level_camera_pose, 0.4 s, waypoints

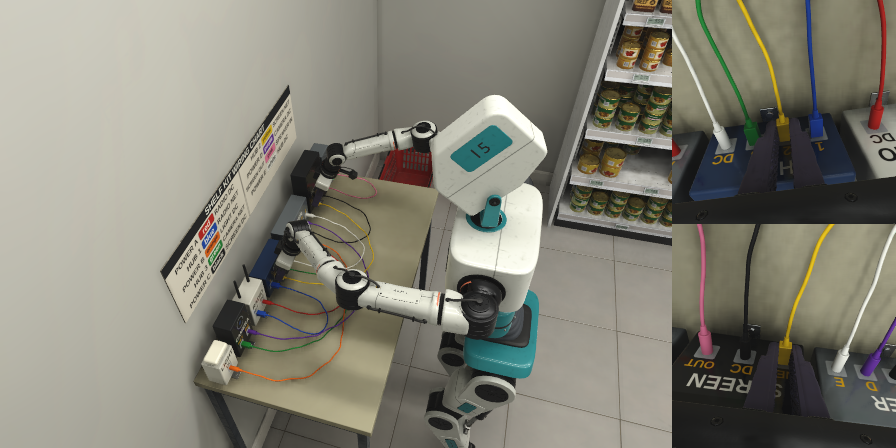R -161 1382 1450, -35 93 11, -31 -1 -95, 14. L -271 1381 1105, -34 93 12, -31 0 -95, 14. Base. Camera 1431, -5 72 69, 100 6 0
R460845613465593511469499405014 L432845526466593512469500405014 B500500500

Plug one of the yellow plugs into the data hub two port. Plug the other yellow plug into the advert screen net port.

R460845613466593511469499405027 L432845526466593511470500405027
